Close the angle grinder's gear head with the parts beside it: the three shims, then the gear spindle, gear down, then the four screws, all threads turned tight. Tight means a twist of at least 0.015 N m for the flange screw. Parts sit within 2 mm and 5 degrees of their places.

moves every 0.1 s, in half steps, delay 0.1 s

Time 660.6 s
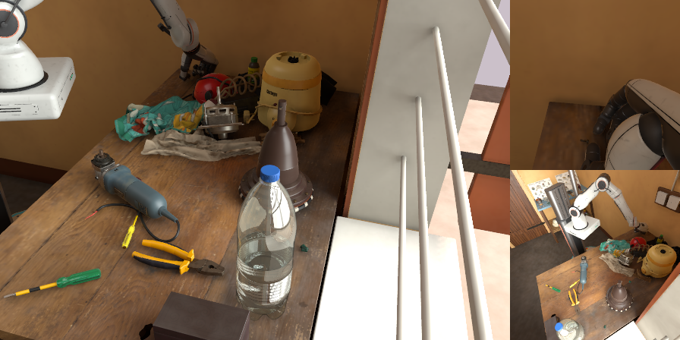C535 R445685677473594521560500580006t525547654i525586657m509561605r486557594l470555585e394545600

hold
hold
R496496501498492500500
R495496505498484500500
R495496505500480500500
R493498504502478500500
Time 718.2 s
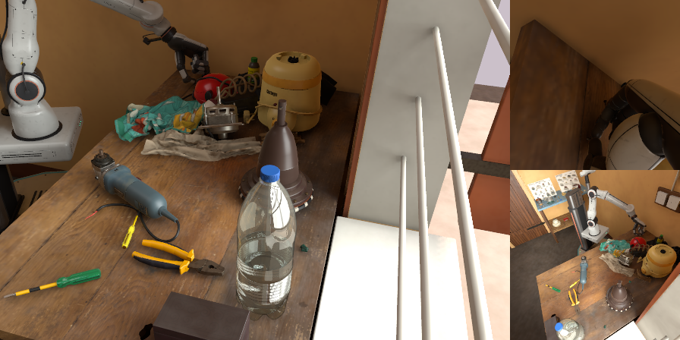C535 R452685660525583450580511559000t524556654i526576657m509563593r486560582l469559575e327586628

hold
R499482498
R499466498
R500472498
R499490498t500503499i500498500m500499501r500500501l500499501
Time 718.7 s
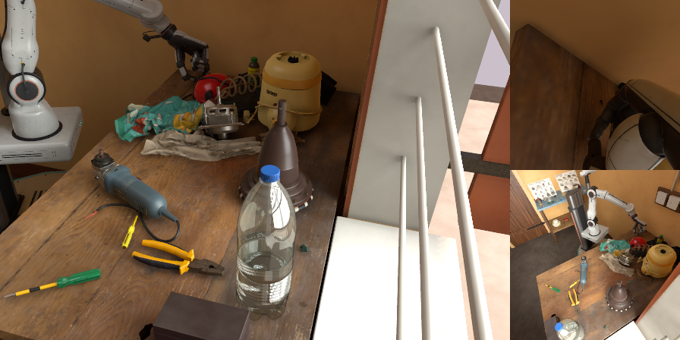C535 R452681660525583451580511559000t524555654i526576657m509564592r486560582l470559575e325585627

R499500498m500499503r500499502l500499502
Rm500499503r500499502
R499494498t501503498i500498499m500500503r500499502l501499502
R495474486503502503500
R491456467507504504500
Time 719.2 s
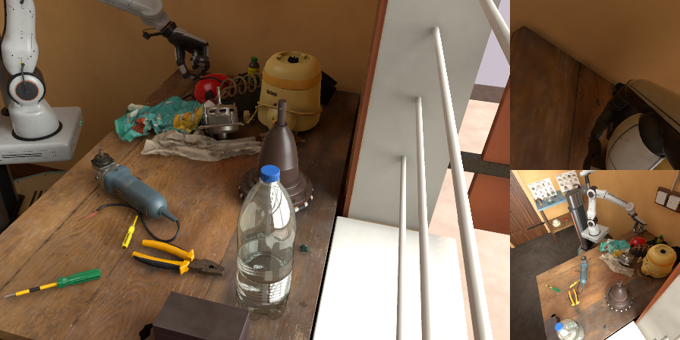C535 R452680660525583451580511559000t524555655i526576657m509562595r486559585l469557577e324585627

R481458430515508506500
R470470392520514511500
R465476375524516512500t501504498
R462480370526516510500m500500499r499501499l500501499
R462482370526516510500i501497499m500500498r499501498l500501498
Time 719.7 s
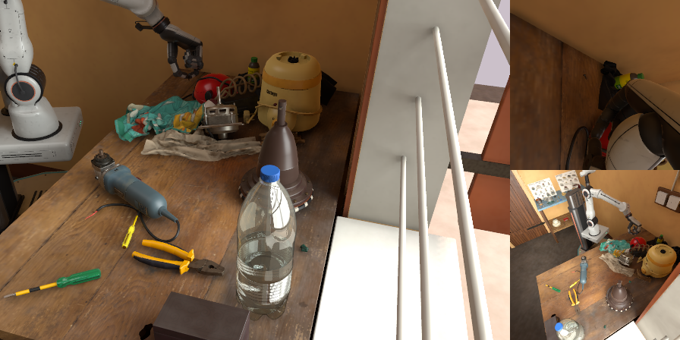C535 R445671636514592464585507552000t524555655i526576657m509562596r486559585l470557577e310584620

R463482368526516510500i501497498m500501497r500501497
R463484368526516510500l501501498
R462486370526516510500m500500498
R462486370524516510500
R460486370519518508500
